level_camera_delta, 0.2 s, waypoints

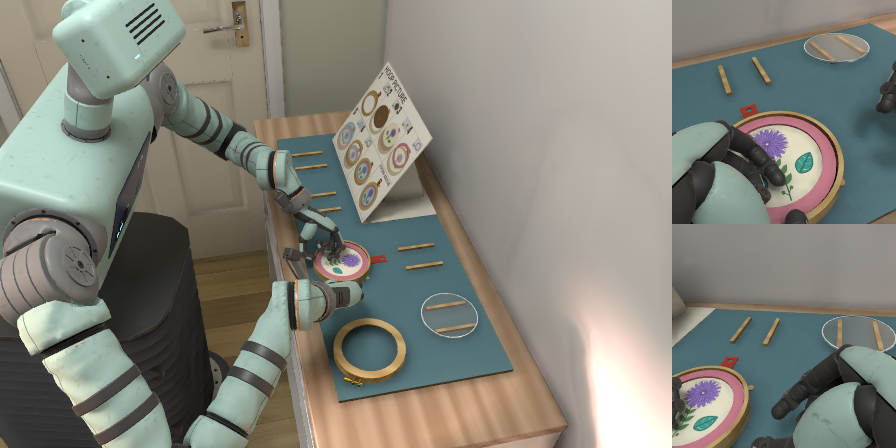R 15 827 723, -14 68 72, 99 10 9, 10, tips 13 24 105, 13 55 105, 5 37 63. L -20 858 818, -4 79 -61, -96 -20 -20, 13, tips 14 -21 91, 14 -57 91, 5 -37 62. Base. Camera 884, 1 68 73, 100 -1 0

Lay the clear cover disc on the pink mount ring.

R500500500t500500500i500500500m500500500 L500498500500500498500t500500500i501499500m500500500 B500500500
